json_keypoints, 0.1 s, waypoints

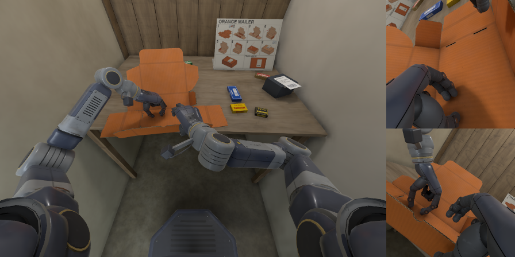R 442 55 82, 49 29 -82, 78 28 56, 60, tips 16 7 124, 24 83 125, 7 83 125, -10 40 66, -21 39 59. L 556 174 16, 1 0 -100, -49 87 -1, 25, tips 11 -27 123, 23 -66 124, 6 -67 124, -10 -41 62, -21 -40 56. Base. Head 0 50. Camera 108 1 443, 64 0 -76, 0 -100 0
{"right": {"points": [382.5, 20.1, 181.0, 410.3, 43.4, 59.7, 472.7, 66.1, 105.0], "thumb": [16.0, 7.5, 124.3], "index": [24.3, 83.0, 125.3], "middle": [6.7, 82.7, 124.9], "ring": [-9.9, 40.0, 65.8], "little": [-21.5, 39.1, 59.5]}, "left": {"points": [555.0, 174.4, 136.5, 544.9, 193.3, 16.3, 566.5, 154.4, 16.6], "thumb": [11.2, -27.4, 122.8], "index": [23.3, -66.4, 124.4], "middle": [6.1, -67.4, 124.5], "ring": [-9.7, -40.8, 62.1], "little": [-21.4, -39.8, 56.4]}, "base": [0.0, 0.0, 0.000], "head": [0.001, 0.870]}

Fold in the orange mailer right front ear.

{"right": {"points": [371.4, 2.4, 180.0, 395.5, 25.5, 58.4, 456.6, 49.2, 99.8], "thumb": [15.1, 10.0, 124.4], "index": [23.3, 83.0, 125.3], "middle": [6.0, 82.1, 125.0], "ring": [-9.8, 40.1, 65.7], "little": [-20.8, 39.2, 58.9]}, "left": {"points": [554.5, 174.0, 126.1, 543.7, 192.4, 6.0, 565.4, 154.3, 6.2], "thumb": [15.2, -29.4, 123.3], "index": [23.6, -67.6, 124.9], "middle": [6.1, -68.0, 124.6], "ring": [-9.8, -40.8, 62.4], "little": [-20.7, -39.9, 56.9]}, "base": [-0.4, 0.1, 0.000], "head": [0.012, 0.864]}
